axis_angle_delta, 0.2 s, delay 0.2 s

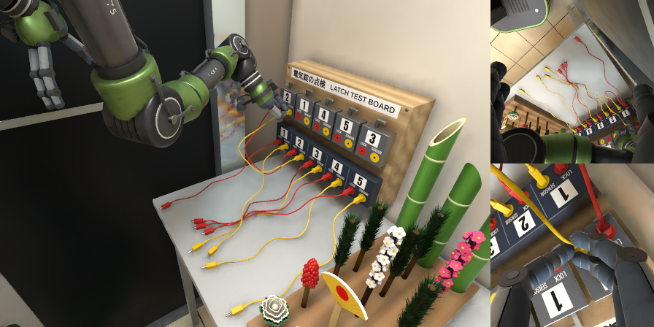R 502 -560 1025, 42 -62 -67, 90 17 40, 0, tips 0 -6 144, 12 8 146, -12 6 145. L 307 -87 1184, 8 -22 -97, 96 -26 14, 126, tips 0 75 145, 12 -74 147, -12 -74 147. Base. Camera -282 -404 1370, 83 -4 -56, -5 -100 0

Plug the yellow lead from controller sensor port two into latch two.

right position: 0.7 -1.4 0.1; rotation: -0.64 -0.68 -0.34 0.4; thumb: 0.0 0.3 -0.1; index: 0.0 -0.4 -0.1; middle: 0.0 -0.1 0.0
left position: 0.1 -0.1 0.0; rotation: 0.92 0.38 -0.02 0.1
base: 0.0 0.0 0.0
